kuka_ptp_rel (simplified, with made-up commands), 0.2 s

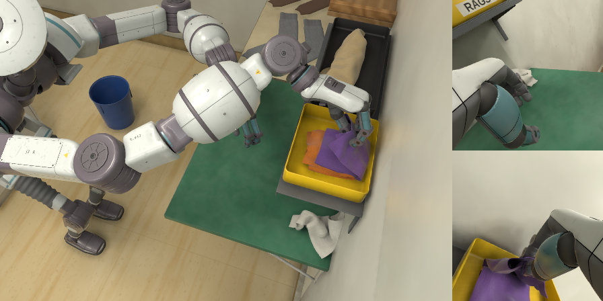R joints 138 3 -73 49 33 -78 53, 1064 45 1220, 41 -17 -90, 88 -18 44, 0, tips 19 48 154, 30 63 155, 5 62 155. L joints 102 58 -57 114 73 -55 19, 768 161 939, 16 -22 -96, -79 56 -26, 50, tips 21 -23 153, 30 -93 155, 6 -93 155. Torso joints 289. Base. Camera 962 -535 1918, -19 53 -83, 95 32 -1

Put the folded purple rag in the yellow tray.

R: PTP_REL {A1 -0.32, A2 0.39, A3 0.50, A4 0.95, A5 0.70, A6 -1.20, A7 -0.09}
L: PTP_REL {A1 0.03, A2 0.01, A3 0.02, A4 0.09, A5 -0.06, A6 -0.05, A7 0.09}
L: GRIP(49.8)
